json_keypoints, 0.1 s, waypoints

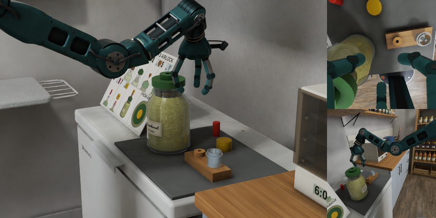R 646 178 235, 0 2 -100, -52 -85 -2, 61, tips 0 -39 152, 34 20 152, -34 19 152. Base. Camera 116 -1259 663, 28 91 -31, 96 -29 -1
{"arm": {"points": [646.1, 175.2, 355.0, 667.5, 212.7, 235.9, 625.3, 143.2, 234.2], "thumb": [0.0, -38.9, 151.9], "index": [34.0, 19.6, 152.5], "middle": [-33.7, 19.4, 152.4]}, "base": [0.0, 0.0, 0.000]}

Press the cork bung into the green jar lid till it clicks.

{"arm": {"points": [649.3, 146.9, 293.0, 671.2, 182.1, 173.2, 629.7, 111.7, 172.8], "thumb": [0.0, -39.1, 152.0], "index": [34.4, 19.5, 152.5], "middle": [-33.4, 19.6, 152.4]}, "base": [0.1, 0.0, 0.000]}
